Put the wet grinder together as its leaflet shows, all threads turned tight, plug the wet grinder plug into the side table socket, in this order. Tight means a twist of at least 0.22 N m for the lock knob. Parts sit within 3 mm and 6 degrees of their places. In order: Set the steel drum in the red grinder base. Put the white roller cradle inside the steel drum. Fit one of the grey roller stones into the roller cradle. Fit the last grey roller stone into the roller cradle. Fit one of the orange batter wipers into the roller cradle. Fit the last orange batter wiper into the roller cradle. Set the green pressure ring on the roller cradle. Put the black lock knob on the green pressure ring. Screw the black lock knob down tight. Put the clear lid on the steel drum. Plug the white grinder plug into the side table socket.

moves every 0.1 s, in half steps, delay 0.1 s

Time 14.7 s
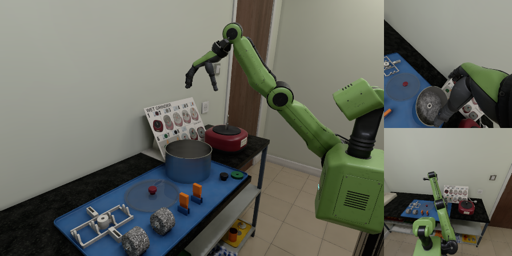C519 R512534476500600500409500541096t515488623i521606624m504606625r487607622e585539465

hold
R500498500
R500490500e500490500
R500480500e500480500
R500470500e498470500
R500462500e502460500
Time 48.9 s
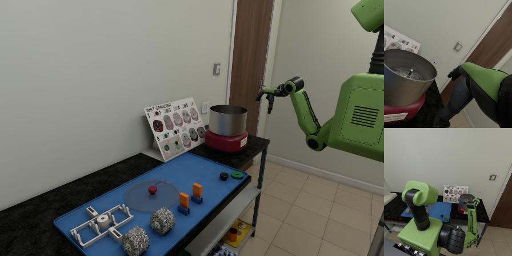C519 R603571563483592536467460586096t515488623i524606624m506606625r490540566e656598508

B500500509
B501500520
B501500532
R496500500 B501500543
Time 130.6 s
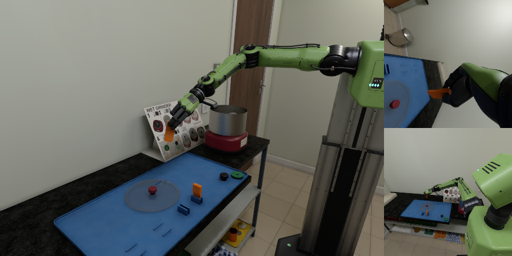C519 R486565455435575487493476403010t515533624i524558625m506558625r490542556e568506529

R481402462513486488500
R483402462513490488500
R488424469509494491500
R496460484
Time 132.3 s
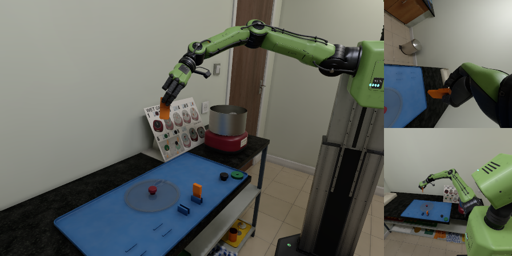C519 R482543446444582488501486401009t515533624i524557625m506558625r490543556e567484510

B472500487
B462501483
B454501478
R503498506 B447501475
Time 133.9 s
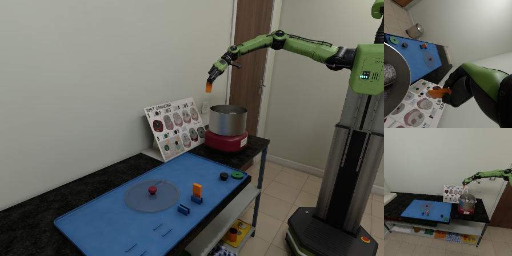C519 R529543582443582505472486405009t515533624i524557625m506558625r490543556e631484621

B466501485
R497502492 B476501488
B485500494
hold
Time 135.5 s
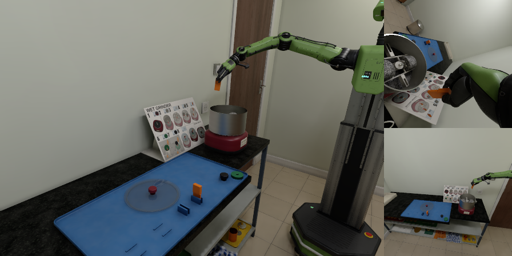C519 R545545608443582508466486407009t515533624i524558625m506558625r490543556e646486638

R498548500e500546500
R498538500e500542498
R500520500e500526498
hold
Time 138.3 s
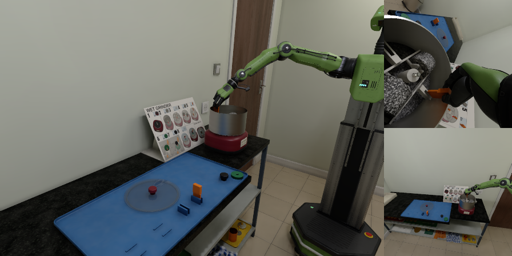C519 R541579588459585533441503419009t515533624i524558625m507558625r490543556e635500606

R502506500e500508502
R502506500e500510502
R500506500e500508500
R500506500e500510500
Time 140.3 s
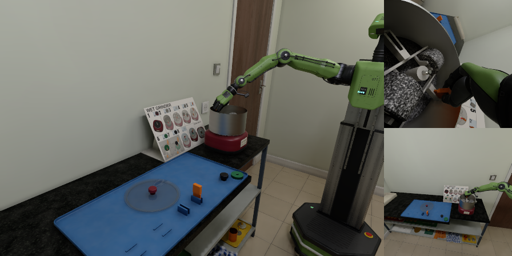C519 R541589588459585532441503419009t516533624i524558625m506558625r490543556e635509606

R500506500e500508500
R500506498e500508498
R500504498t501513496m500495498e500506500
R500504500e500504500
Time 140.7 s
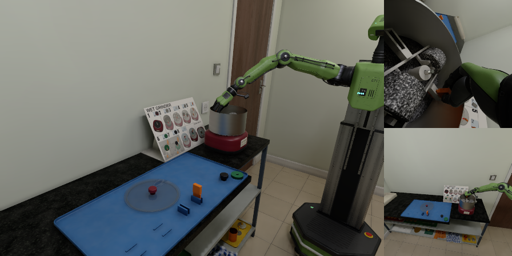C519 R541591588459585532441503419009t516533624i524558625m506558625r490543556e635511607

hold
R502502500
hold
hold
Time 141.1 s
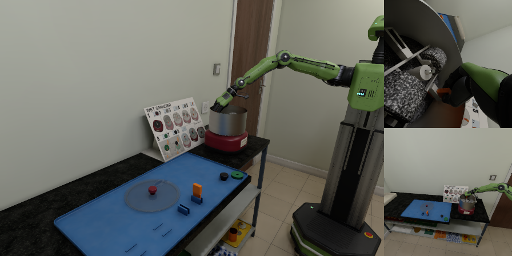C519 R541591588459585532441503419009t515533624i524558625m506558625r490543556e635511607

R500500500
hold
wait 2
Rt501507498i499497499m500497499
Rt500501500i500499500m500499500
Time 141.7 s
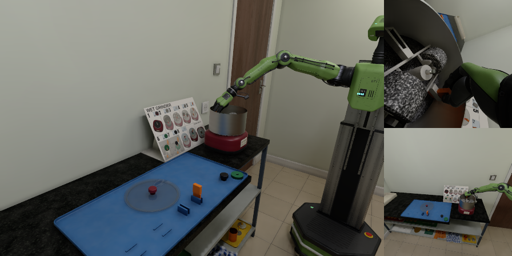C519 R542591588459585533441503419009t515533624i524558625m506558625r490543556e635511607

Rt500499500i500501500m500501500
Rt500497500i500503500m500503500
Rt500497500i500504500m500504500
Rt500494500i500508500m500507500r500499502
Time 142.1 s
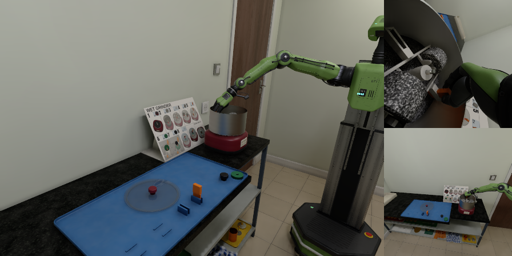C519 R542591588459585533441503419013t515531624i524559626m506559625r490543556e635511607

Rt500496500m500506500r500499505
Rr500499505
Rm500502500r500499506
Rr500499505
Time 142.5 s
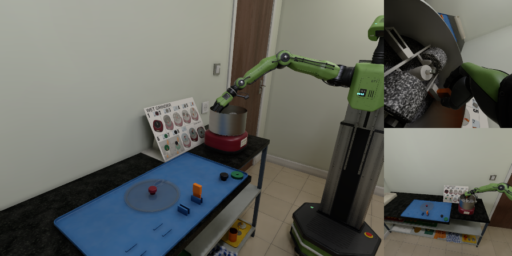C519 R542591588459585533441503419025t515526624i524567626m506566625r490542560e635511607

R500494500500498500500r500499504
R502482500500494500500r500499502
R502460500500488500500
R502434502498482498500
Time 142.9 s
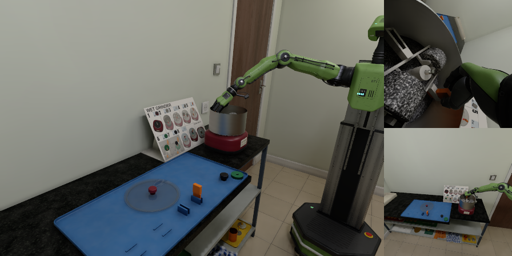C519 R541590588459585532443503418026t515526624i524567626m506567625r490541566e635511607

R498416502498480498500t500498500i500503500m500503500
R494410501494484499500
R494422501492494497500t500498500m500502500
R494446501489504491500
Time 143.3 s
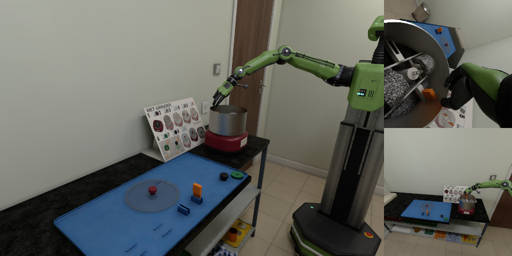C519 R541574588456586525453501412030t515525624i524570626m506569625r490540566e638505612

R498470500491508491500
R500492500495506495500
hold
hold
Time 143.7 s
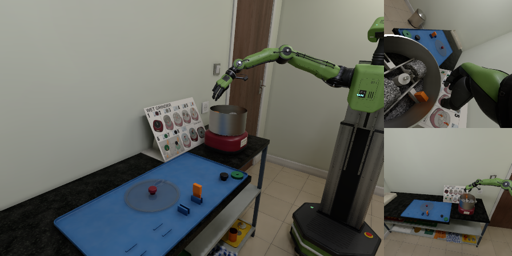C519 R540567588460590521451498413031t515524624i524570626m506570625r490540566e638504612

hold
R500500498 B502500501
B508500504
B518500509
B528500515
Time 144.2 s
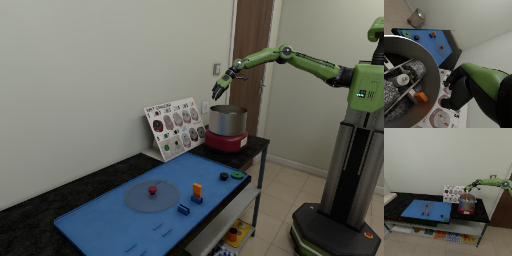C519 R540566587460589521450498413031t515524624i524570626m506570625r490540566e637504611

B538501521
R495504493 B547501526
B554502528
B560502531
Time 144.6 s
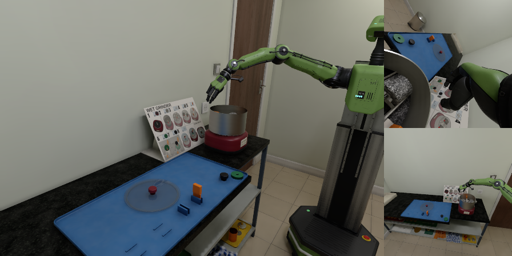C519 R529567565459589518455498411031t515524624i524570626m506570625r490540566e625504594

B565502533
B569502533
R502500498 B571502536
B572503536
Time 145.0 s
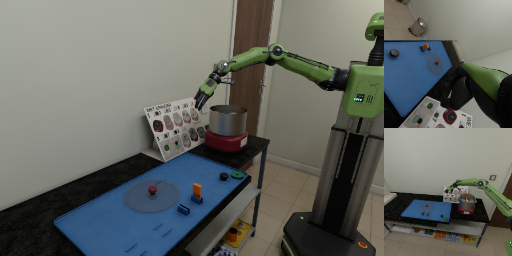C519 R514567530458589515462498407031t515524624i524570626m506570625r490540566e605504562

B570503536
B568502533
B563502530
B557502528
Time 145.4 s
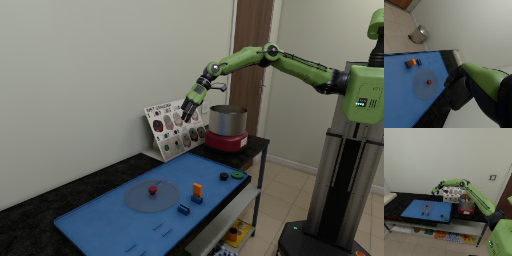C519 R498567477457590510474498404031t515524624i524570626m506570625r490540566e587504525

B550501525
B542501520
B534501517
R501496506 B524501512
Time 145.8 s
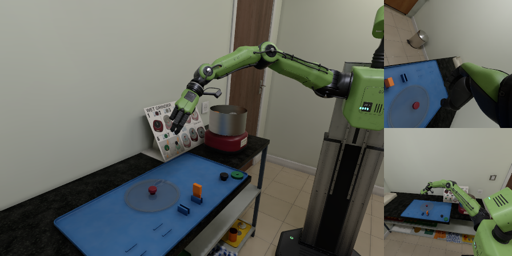C519 R491567443456590507481499402031t515524624i524570626m506570625r490540566e576504498

B513500505
hold
hold
hold
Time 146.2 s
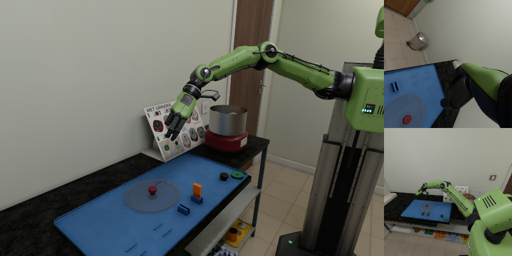C519 R489567433456589506483499401031t515524624i524570626m506570625r490540566e573504489

hold
hold
hold
R502500502
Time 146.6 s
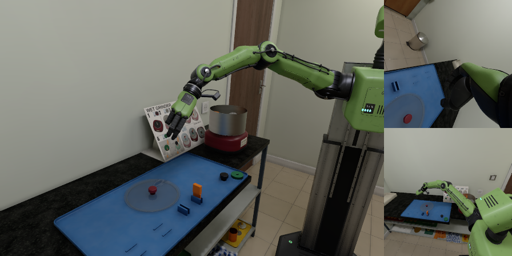C519 R489567433456589506483498401031t515524624i524570626m506570625r490540566e573504489

hold
hold
hold
R500502500
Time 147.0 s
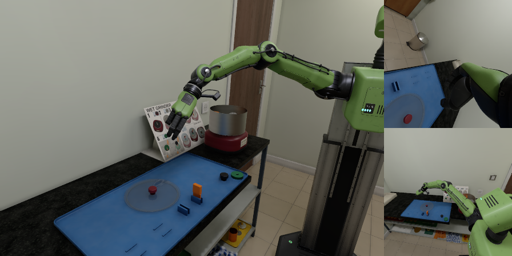C519 R489567433456589506483498401031t515524624i524570626m506570625r490540566e573504489

R500510500e500512500
R502524500e500526500
R500538500e500538500
R500548498e500544500
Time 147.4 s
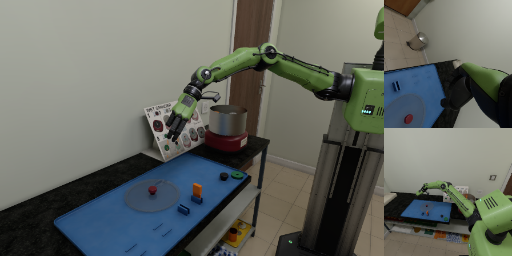C519 R489569433456589506483498401031t515524624i524570626m506570625r490540566e573507489

R500556500e500548500
R500552500e500548500
R500548500e500548500
R500548500e500546498
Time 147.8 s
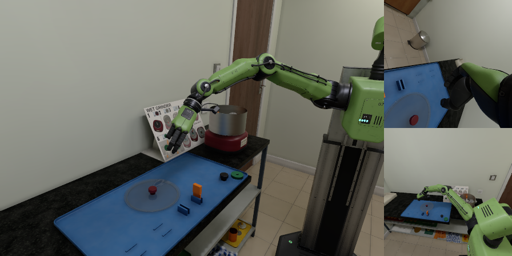C519 R489580433456589506483499401031t515524624i524570626m506570625r490540566e573517489

R500546500e500546500
R500546500e500546500
R500546498e500546500
R500546498e500546498
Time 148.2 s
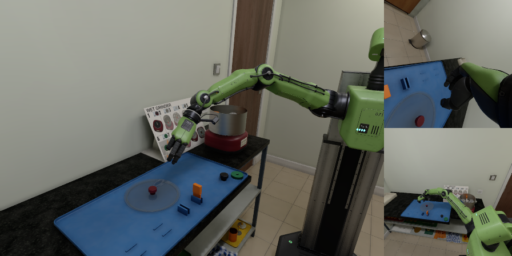C519 R489590433456589506483499401031t515524624i524570626m506570625r490540566e573527489

R500548500e500546500
R500546500e500546500
R500538500e500544500
R500524500e502534500
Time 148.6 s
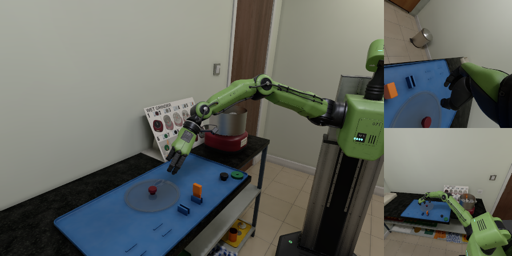C519 R489600433456589506483499401031t515524624i524570626m506570625r490540566e573537489

R500510500e500518500
hold
hold
hold
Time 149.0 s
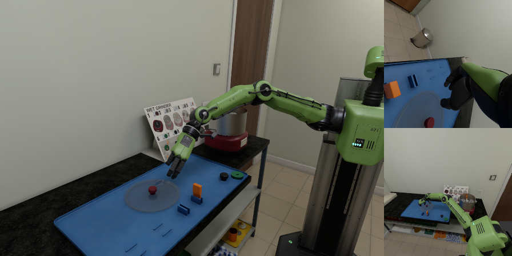C519 R489603433456589506483498401031t515524624i524570626m506570625r490540566e573541489

hold
R508498499495506491500
R514496498490514481500
R520496502487518477500
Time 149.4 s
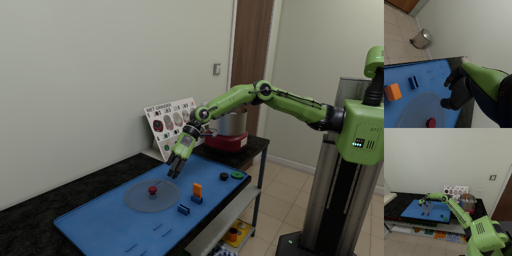C519 R490603433458590506482498402031t515524624i524570626m506570625r490540566e573541489

R521498506487518475500
R524502511487518473500
R522506515486518471500
R524510517486518471500
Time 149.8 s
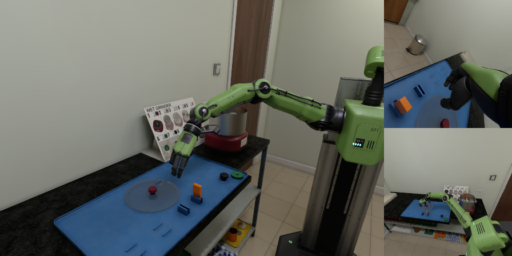C519 R495604434478597500467492406031t515524624i524570626m506570625r490540566e573540492

R524512517488518471500
R525516519490516471500
R525514519490516469500
R527516521490518469500
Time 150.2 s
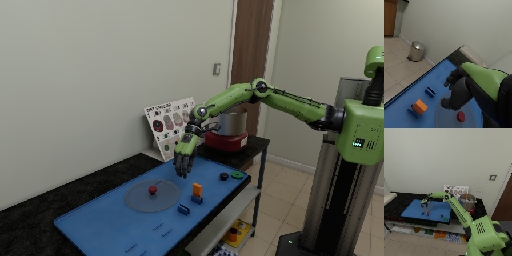C519 R501606438498600493454493412031t515524624i524570626m506570625r490540566e572541497

R525516519490518469500
R527516519490518469500
R526514517490516471500
R517508510496510482500
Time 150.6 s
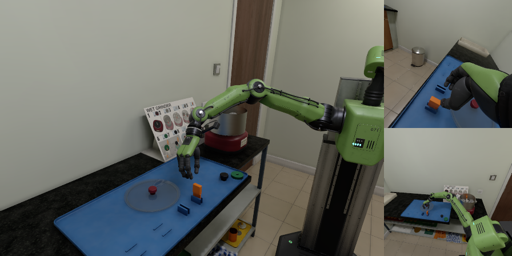C519 R507610441519597484441498419031t515524624i524570626m506570625r490540566e571542503

R506502503499502494500
hold
R500500500500500500500
R500502500
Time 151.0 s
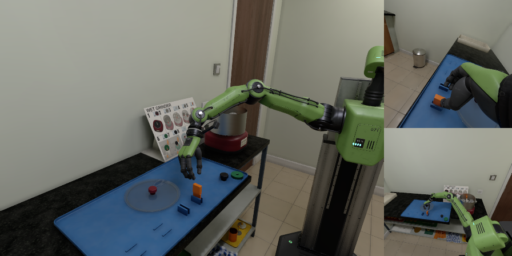C519 R509610442523596482439500420031t515524624i524570626m506570625r490540566e571543505

R504520498502500502500
R509538493503498506500
R511546491505500507500
R511546493505500507500
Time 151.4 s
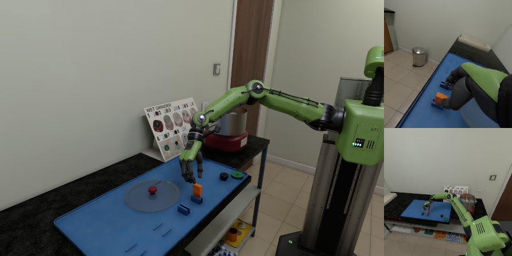C519 R510615441521596484440500420031t515524624i524570626m506570625r490540566e571544504

R509536495505500505500
R507526495502500504500
R503516496502500504500
R502510498
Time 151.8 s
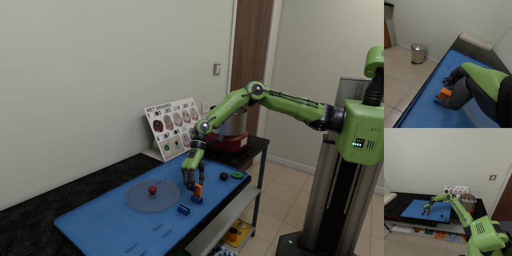C519 R511623440518597487440500420031t515524624i524570626m506570625r490540566e570545503

hold
hold
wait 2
Rt500505500i500495500m500496500
Rt500506500i500494500m500495500
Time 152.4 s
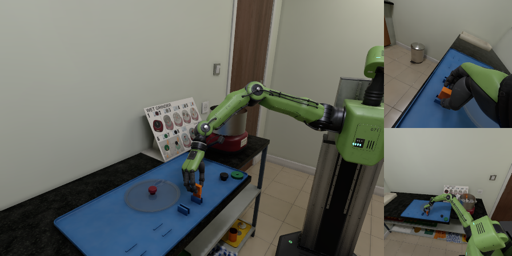C519 R511623440517598487440500420031t515524624i524570626m506570625r490540566e570545503

Ri500494500m500495500
Rt500505500i500494500m500495500
Rt500504500i500494500m500495500
Rt500504500i500494500m500495500
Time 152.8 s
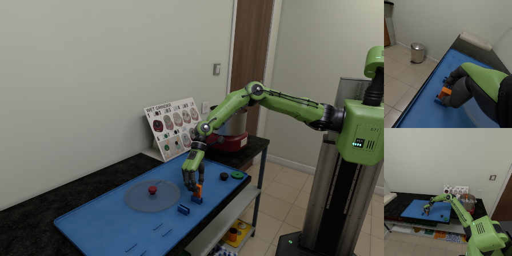C519 R511623440517598487440500420019t515530624i524563626m506564625r490540566e570545503

Rt500504500i500493500m500495500
Rt500500499i500497500m500495500
Rt500502499i499497499m500499499
Rt501508498i499496498m500498499r500500499
